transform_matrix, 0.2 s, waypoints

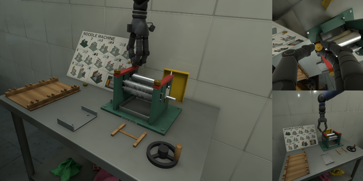R 802 -475 1000, 0 0 -100, -85 -53 0, 13, tips 0 -19 176, 15 18 178, -15 14 178. Camera 60 -483 1193, 91 -1 -42, 3 -100 8
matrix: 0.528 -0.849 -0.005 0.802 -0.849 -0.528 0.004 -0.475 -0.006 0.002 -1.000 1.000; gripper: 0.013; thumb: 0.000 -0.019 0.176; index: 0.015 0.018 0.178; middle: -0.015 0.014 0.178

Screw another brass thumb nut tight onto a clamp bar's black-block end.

matrix: -0.247 -0.969 -0.002 0.804 -0.969 0.247 0.006 -0.478 -0.005 0.003 -1.000 0.999; gripper: 0.000; thumb: 0.000 -0.011 0.172; index: 0.015 0.011 0.175; middle: -0.015 0.008 0.175
